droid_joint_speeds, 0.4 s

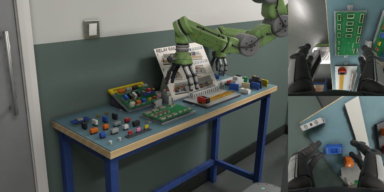R joints 6 21 31 40 143 112 -18, 599 -251 54, 0 0 -100, -91 42 0, 75, tips 18 -45 147, 18 45 146, -18 45 147, -18 -45 147. L joints 59 -25 75 63 120 148 -121, 279 518 164, 0 0 -100, 100 -4 0, 126, tips 18 74 147, 18 -74 147, -18 -74 147, -18 74 147. Torso joints 829. Base. Camera -643 1619 545, 70 -66 -29, -69 -73 -1

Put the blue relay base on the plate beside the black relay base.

[0.01, 0.07, -0.07, -0.05, 0.03, -0.06, 0.00, 0.40, 0.000, 0.000, 0.000, 0.000, 0.000, 0.000, 0.000, 0.000, 0.000, 0.000, 0.000, 0.000, -0.01, 0.00, 0.00, 0.00, 0.00, 0.00, 0.00, 0.00, 0.000, 0.000, 0.000, 0.000, 0.000, 0.000, 0.000, 0.000, 0.000, 0.000, 0.000, 0.000, 0.000, 0.000, 0.000, 0.000]
